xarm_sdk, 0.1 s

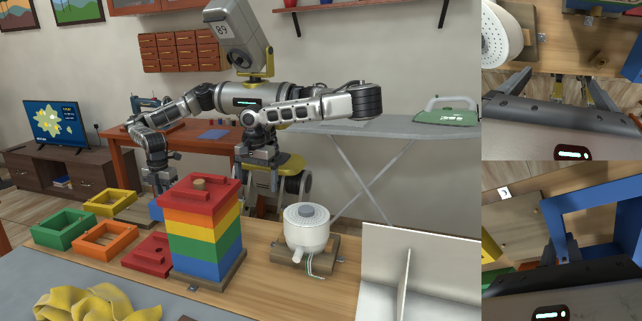R 405 -184 83, 1 -1 -100, -11 99 -1, 20. L 330 140 172, 0 0 -100, -5 -100 0, 110. Base. Camera 1100 568 607, -79 -49 -38, -50 86 -7
right.set_servo_cartesian([405.3, -183.9, 82.8, -179.6, 0.4, -173.7])
right.set_gripper_position(153)
left.set_servo_cartesian([330.2, 140.4, 171.6, -179.9, 0.0, -2.7])
left.set_gripper_position(850)
base.move(0.0, 0.0, 0.0)

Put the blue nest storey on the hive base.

right.set_servo_cartesian([409.2, -227.2, 108.2, -179.8, 0.4, -173.9])
right.set_gripper_position(0)
left.set_servo_cartesian([330.0, 140.2, 171.7, -179.9, -0.1, -2.7])
base.move(0.0, -0.1, 0.0)
